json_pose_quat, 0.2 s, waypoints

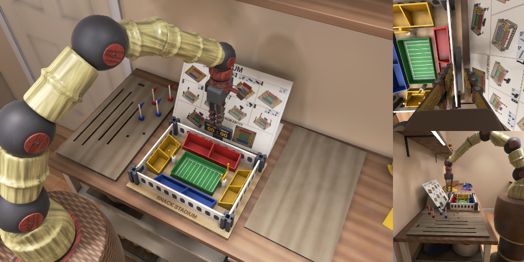R 653 -201 166, 0 0 -100, 100 1 0, 23. Base. Camera -91 -569 1085, 55 34 -76, 51 -86 -1
{"arm": {"position": [0.653, -0.201, 0.166], "rotation": [0.001, -0.705, -0.709, 0.001], "gripper": 0.023}, "base": [0.000, 0.000, 0.000]}

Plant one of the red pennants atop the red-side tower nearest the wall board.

{"arm": {"position": [0.647, -0.181, 0.182], "rotation": [0.001, -0.735, -0.679, 0.001], "gripper": 0.033}, "base": [0.000, 0.001, 0.000]}
